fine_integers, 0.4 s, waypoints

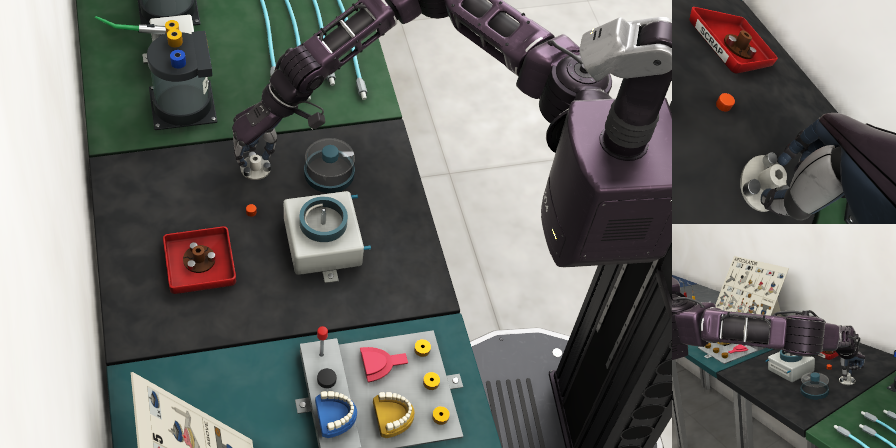R 567 -288 27, 0 0 -100, 95 31 0, 17, tips 12 19 104, 13 60 105, 6 36 62, -8 34 55, -18 33 50. Base. Camera 592 980 1566, -8 -58 -81, -100 9 3
56723,-28793,2679,-18418,-25432,-54,1657,1229,1909,10431,1292,6006,10549,563,3648,6218,-816,3385,5540,-1769,3269,5010,0,0,0

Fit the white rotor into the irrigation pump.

56738,-28778,2721,-18422,-25437,-54,921,1329,2409,10431,1294,5319,10553,559,3641,6220,-819,3399,5527,-1748,3262,5014,3,-5,1
